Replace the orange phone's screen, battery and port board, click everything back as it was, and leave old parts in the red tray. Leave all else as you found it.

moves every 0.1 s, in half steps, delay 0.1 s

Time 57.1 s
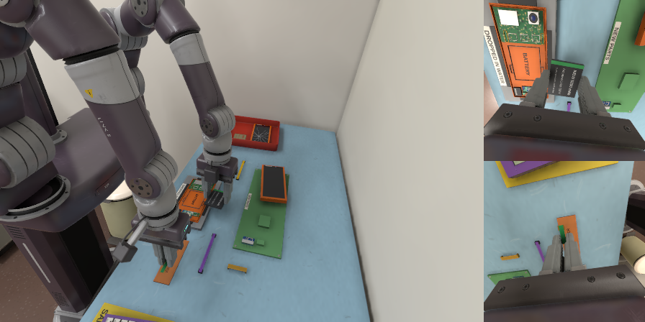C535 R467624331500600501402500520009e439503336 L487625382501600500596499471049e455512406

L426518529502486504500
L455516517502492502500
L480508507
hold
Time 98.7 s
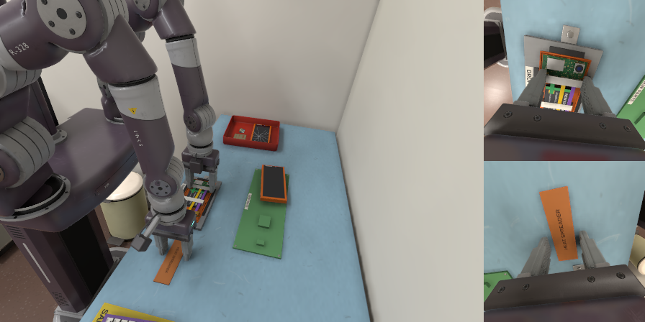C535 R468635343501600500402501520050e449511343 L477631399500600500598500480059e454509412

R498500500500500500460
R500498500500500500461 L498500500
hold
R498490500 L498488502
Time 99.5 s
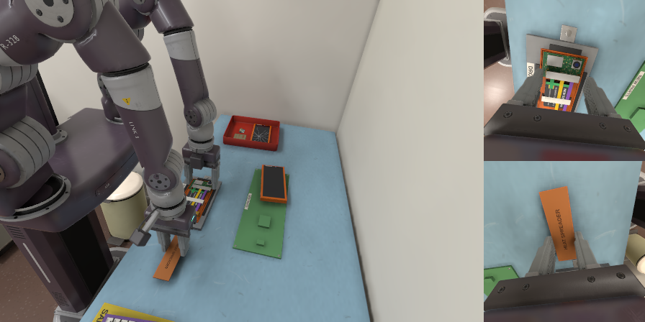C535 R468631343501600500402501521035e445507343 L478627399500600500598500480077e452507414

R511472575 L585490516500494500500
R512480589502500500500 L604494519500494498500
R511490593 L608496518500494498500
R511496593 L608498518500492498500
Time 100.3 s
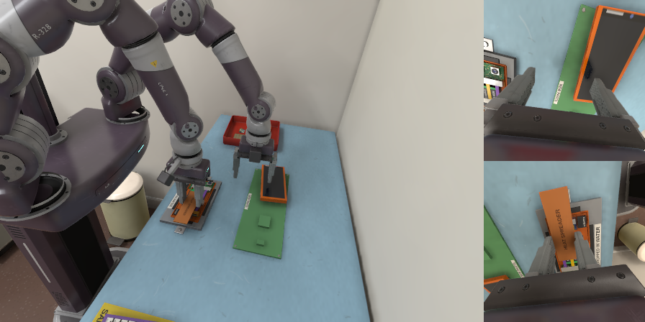C535 R473624377501600499402501521035e441506363 L518624406499600500599501488094e471518419

R506512556 L563518509500496498500
R502508532 L534514506
R499502514 L512506501
R496498502502500500500 L502498498
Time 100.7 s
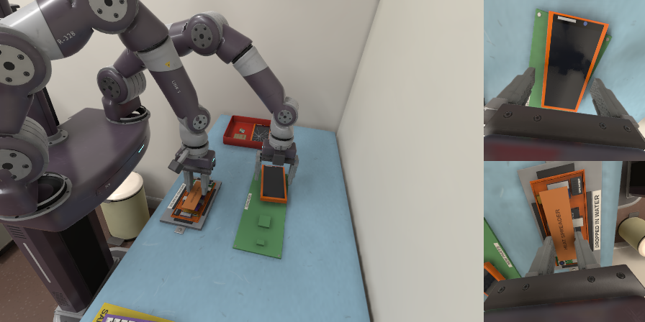C535 R474627389501600499402501520035e443510370 L532628408499600500600501491094e480527420

R498498498
hold
hold
R498506500 L498506498
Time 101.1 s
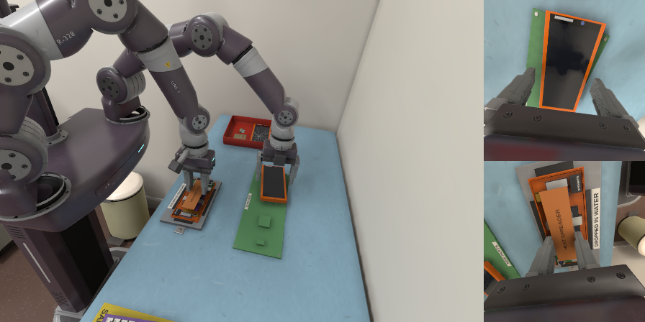C535 R474627389501600500402501520035e443510370 L533628408499600500600501492094e480528420

R498514498 L498512496
R500516498 L498514498
R500516498 L498512498
R498516500 L498508500
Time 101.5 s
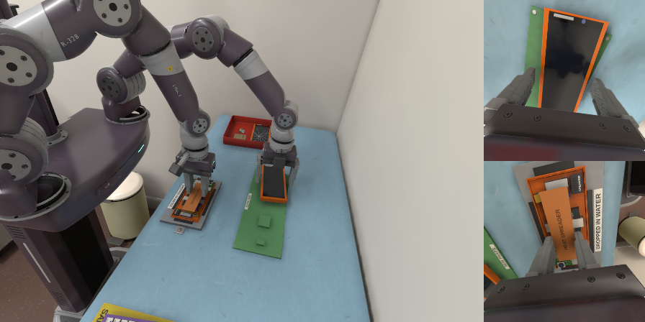C535 R474629389500600500402500520035e445511371 L533630408500600500600501492094e480529420

R498518500
R498522498
hold
R500510498
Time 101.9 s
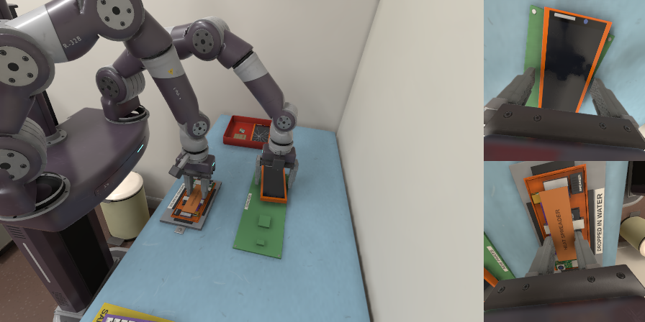C535 R474631389501600500402501521035e446512371 L532631408500600500600500491094e481530420

R500502498
R500500498
L498496498
hold
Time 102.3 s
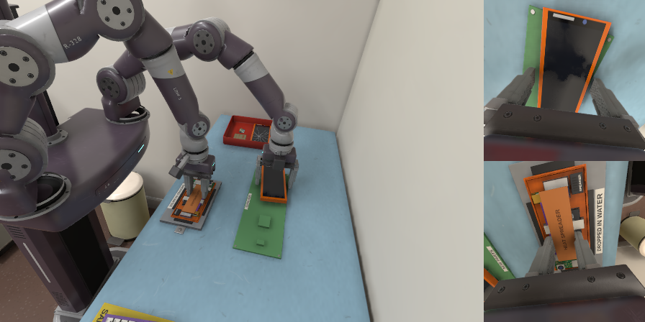C535 R474631389501600500402501521035e445512371 L533631408500600500600501492094e481530420

hold
R498498500500500500500
hold
hold
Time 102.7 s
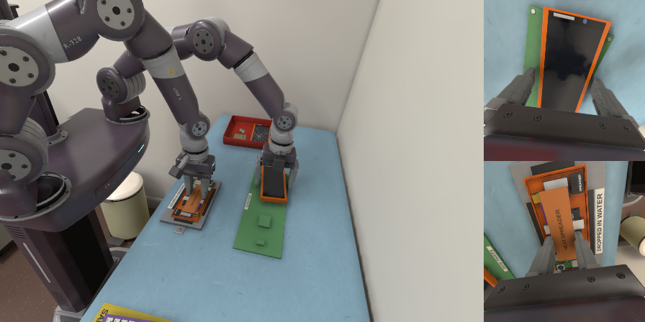C535 R474631389501600501402501521035e445512371 L533631408500600500600501491094e481530420

hold
R498498498500500500510 L498498500500500498460
L498498500500500498460
L498498500500500500460
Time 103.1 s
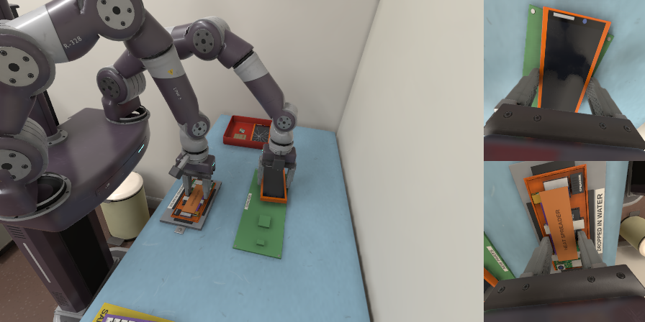C535 R474631389501600501402501520045e445512371 L533631408500600500600500491077e481529420

L498498500500500500490
R500498500 L498498498500500500490
R498484500 L498488498500500500490
R498466498 L498474498
R497466486 L498466500
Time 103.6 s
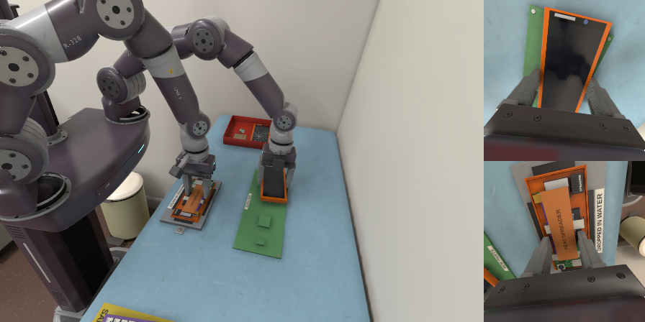C535 R474629389500600500402500521045e445511370 L533630408500600500600500491077e480529420

R494478470 L496468498
R493484452 L479478493
R491484434 L455490483500502500500
R489480427498500500500 L424494471500504500500
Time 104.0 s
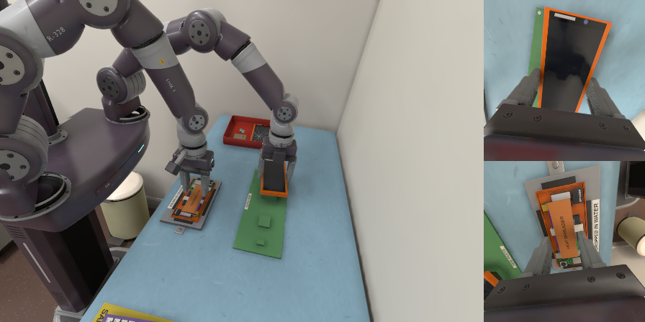C535 R474624384501600501402500521045e442507365 L531625407500600500600500492077e478525420

R487478425 L397494463500506500500
R487480425 L385496460500506502500
R489480425 L383498460500506502500
R491480424 L383498460500508502500
